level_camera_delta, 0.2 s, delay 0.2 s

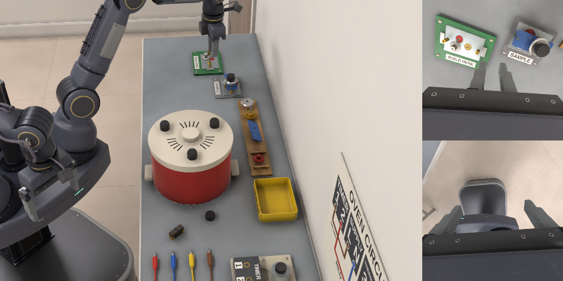R -363 981 865, 0 100 0, -63 0 -78, 110. L 6 1060 1602, 0 100 1, 33 1 -94, 22. Base. Camera 1164, 0 68 74, 100 0 0

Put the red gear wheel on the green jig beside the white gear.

R500500500500500500500 L530494400499524500500 B500500500
